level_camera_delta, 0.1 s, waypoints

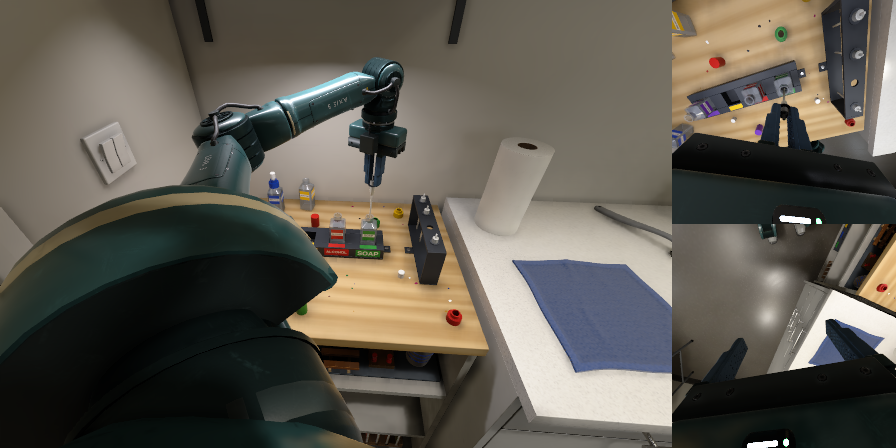R 378 177 4, 0 100 0, -50 0 87, 110. L 84 325 587, 0 100 0, 83 0 -56, 12. Base. Head 60 38. Camera 1416, 0 61 79, 100 0 0

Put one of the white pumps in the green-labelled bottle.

R500501500 L500534501500502500497 B500500500
